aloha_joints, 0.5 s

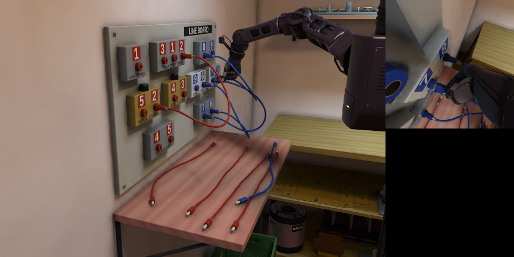R joints -51 123 14 53 127 -53 91, 515 -567 280, 48 38 -79, -15 -85 -50, 0, tips 7 35 102, 13 51 105, 6 38 53, -8 35 47, -18 35 43. Torso joints 821. Base. Camera 297 962 547, 21 -93 -30, -98 -22 0
[-0.885, 2.145, 0.244, 0.929, 2.219, -0.917, 1.594, 0.00, 0.007, 0.035, 0.102, 0.013, 0.051, 0.105, 0.006, 0.038, 0.053, -0.008, 0.035, 0.047, -0.018, 0.035, 0.043, 0.821, 0.000, 0.000, 0.000]

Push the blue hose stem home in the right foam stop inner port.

[-0.954, 2.185, 0.296, 0.865, 2.259, -0.913, 1.575, 0.00, 0.015, 0.055, 0.093, 0.018, 0.024, 0.093, 0.006, 0.038, 0.053, -0.008, 0.035, 0.047, -0.018, 0.034, 0.043, 0.821, 0.000, 0.000, 0.001]
